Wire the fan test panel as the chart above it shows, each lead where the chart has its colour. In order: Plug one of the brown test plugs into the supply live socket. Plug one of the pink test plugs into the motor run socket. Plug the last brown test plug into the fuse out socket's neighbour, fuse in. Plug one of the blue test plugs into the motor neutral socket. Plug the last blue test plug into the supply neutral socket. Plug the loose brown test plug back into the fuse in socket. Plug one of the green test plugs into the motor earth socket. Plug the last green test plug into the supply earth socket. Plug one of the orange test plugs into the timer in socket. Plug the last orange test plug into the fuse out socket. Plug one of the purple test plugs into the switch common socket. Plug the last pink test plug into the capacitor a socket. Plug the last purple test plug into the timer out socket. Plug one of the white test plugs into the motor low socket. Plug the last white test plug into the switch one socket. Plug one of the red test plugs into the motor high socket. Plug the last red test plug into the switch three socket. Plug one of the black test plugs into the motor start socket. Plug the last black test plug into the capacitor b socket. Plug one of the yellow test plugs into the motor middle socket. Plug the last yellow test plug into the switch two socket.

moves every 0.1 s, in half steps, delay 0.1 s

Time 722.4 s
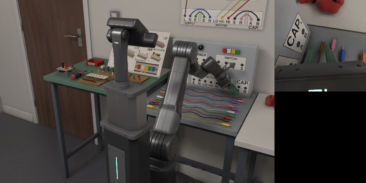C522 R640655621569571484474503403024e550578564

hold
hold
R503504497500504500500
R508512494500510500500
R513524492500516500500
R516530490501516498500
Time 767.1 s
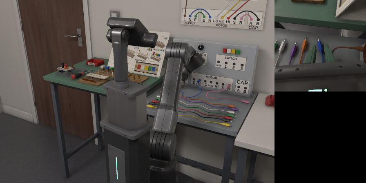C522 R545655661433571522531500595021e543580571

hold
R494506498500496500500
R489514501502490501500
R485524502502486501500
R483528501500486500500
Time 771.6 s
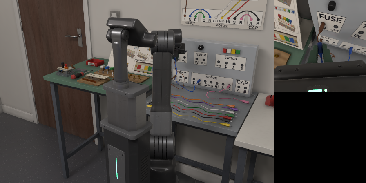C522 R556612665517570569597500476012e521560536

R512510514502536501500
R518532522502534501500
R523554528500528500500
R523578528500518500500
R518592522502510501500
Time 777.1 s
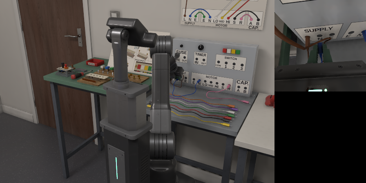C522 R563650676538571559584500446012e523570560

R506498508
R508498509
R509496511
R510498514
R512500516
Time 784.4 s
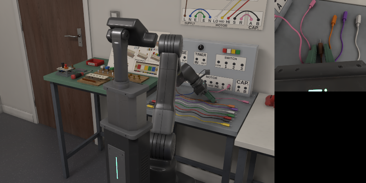C522 R605662612569571484478499402012e533568554

hold
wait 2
R499492497500496500500
R496482499500492500500
R489462503502484501500
R479446508502474501500
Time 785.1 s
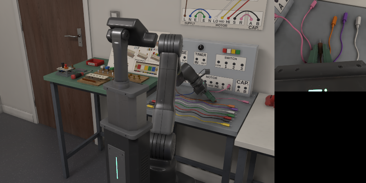C522 R604659612569571487483499402012e531566550

R464438527500468500500
R451438548500466500500
R444440566500464500500
R441444576500464500500
R441446580500464500500
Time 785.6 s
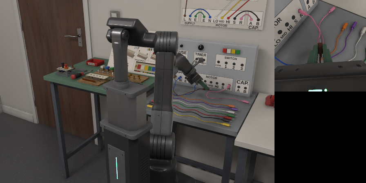C522 R592642624570571510514499401012e524562541

R441446582502464501500
R441446582502464501500
R441446582500464500500
R441446580500464500500
R441446580502464501500
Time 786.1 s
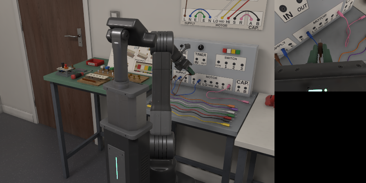C522 R575628647562571533547499412012e520562543

R441446580502464501500
R441448580502464501500
R446454577502464501500
R457464570502466501500
R478486556501468498500
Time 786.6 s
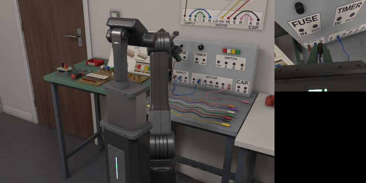C522 R559614670547571552574500433012e518565550

R498504541501472498500
R505512525502480501500
R505508510501488503500
R504502501
hold
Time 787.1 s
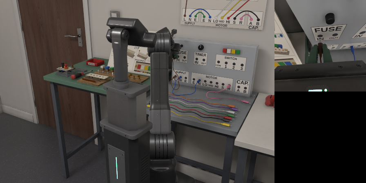C522 R558616679536571561586500448012e520566553

hold
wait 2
R502500501500498500500
R503500503
R505498504
R506496506
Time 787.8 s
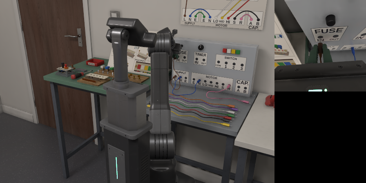C522 R558616680536571561586500449012e520567554

R508498509
R509498511
R510498514
R512498516
R512498516
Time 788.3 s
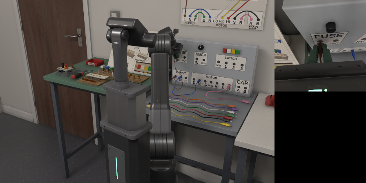C522 R560616682536572560586500449012e521569558

R511500518
R508500513
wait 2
R505500506
R502500501503500499510
R500500500503500499509
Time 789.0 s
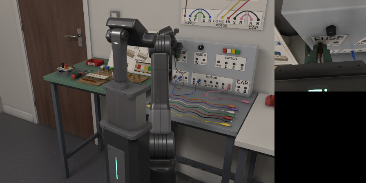C522 R561616683536572560586500449012e521569559

hold
hold
hold
hold
R499496496
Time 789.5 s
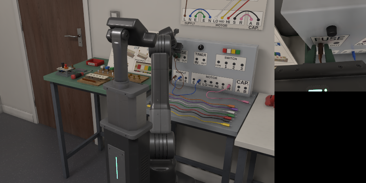C522 R561616684536571560586500449021e521569559

R500490494500502500500
R497482491500506500500
R496470480502514501500
R496466465502522501500
R509478446501528498500
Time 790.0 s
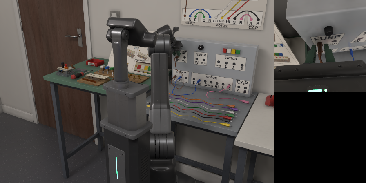C522 R560611680542571557580500440021e520568556

R522498429500532500500
R534516412500532500500
R543530404500532500500
R546536401500532500500
R546538401498532499500
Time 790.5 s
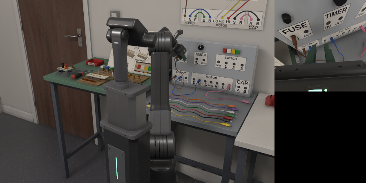C522 R570616656557571542559500419021e520562543

R546538401498534499500
R546538401500534500500
R543538402500532500500
R543536402500532500500
R545536403500532500500
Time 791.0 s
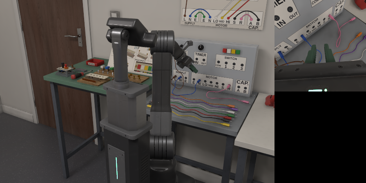C522 R583627630567570522531500405021e521559532

R544538401499532502500
R544538401497534501500
R543536402498534499500
R543538402500532500500
R543538402500532500500
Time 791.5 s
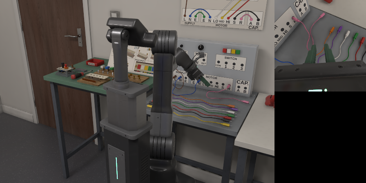C522 R595638603571571500500500400021e523558526

R543538402498532499500
R543536402498532499500
R542536406500532500500
R540538412500532500500
R533540429500530500500
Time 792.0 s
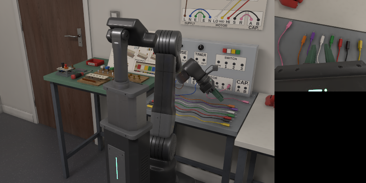C522 R607648577567571479470500405021e526558525

R526536451500526500500
R517526474498518499500
R507514490498510499500
R501506496
hold
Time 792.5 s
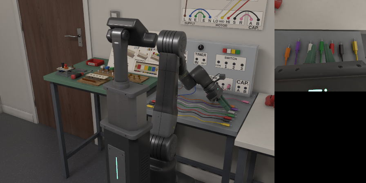C522 R612655569564571469456500410021e530559529

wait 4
R499498502
hold
R500500500
hold
hold
R503506497500506500500
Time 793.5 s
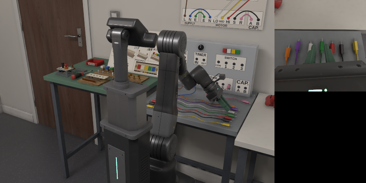C522 R612655570564571469456500410021e530559530

R509514492500512500500
R512524489500516500500
R512530487500516500500
R509524492500510500500
R506514495
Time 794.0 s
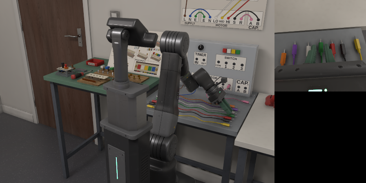C522 R614660568559571462446499416021e535561536

hold
hold
R498500499500500500479
hold
hold
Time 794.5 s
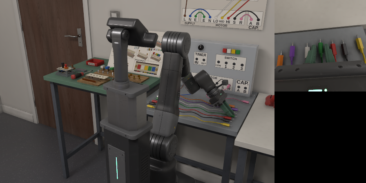C522 R615662567559571461446499416013e536562537

hold
hold
hold
R498492499502498501500
R497484501502494501500
R494470505501484498500
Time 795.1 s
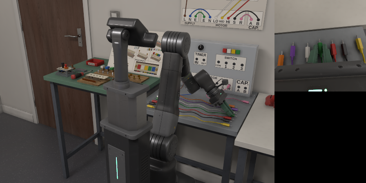C522 R615660568560571463447500415012e535561535

R489456515499474497500
R483452534500468500500
R478456558500466500500
R472460575500464500500
R469466585500464500500
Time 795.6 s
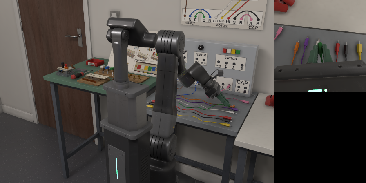C522 R609648580569570482475500403012e527558526

R467474590502464501500
R467484592500462500500
R467492592500462500500
R467498592502464501500
R466498594502464501500
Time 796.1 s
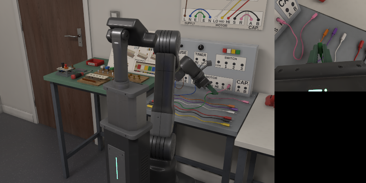C522 R600644606571570507510500400012e525559530

R466500594500462500500
R466500594500462500500
R464500594502462501500
R464500594502462501500
R464500594500464500500
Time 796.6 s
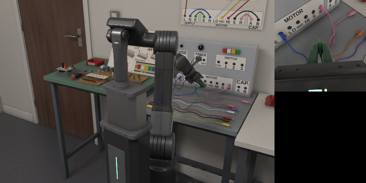C522 R590644632564570531544500410012e525561538

R464500594500464500500
R467500590502462501500
R473504586501462503500
R480510576501464503500
R494516559500468500500
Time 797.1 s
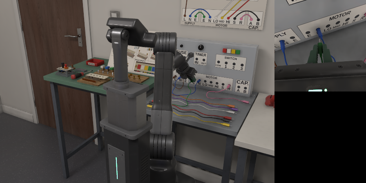C522 R581646657549571551572500431012e526565549

R506518542501472498500
R507516523502480501500
R503508509502488501500
R502502501
hold
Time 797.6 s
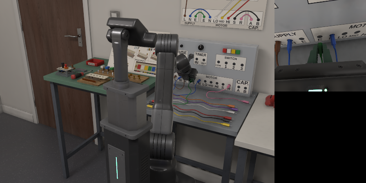C522 R582650664540570559583500444012e529567553

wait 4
R501498496
hold
hold
R499498497
hold
hold
R500496500500498500500
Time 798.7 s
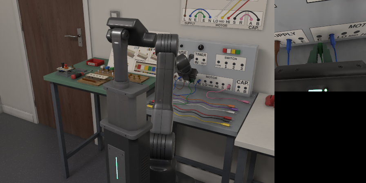C522 R582650663540570559583500444012e529567553

R503496503500496500500
R505498506
R506498508
R508498509
R508498509
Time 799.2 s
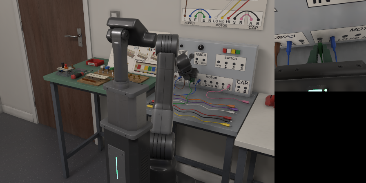C522 R584649666539571559584500445012e529568555

R508498513
R511498518
R512498516
R511498518
R508498513
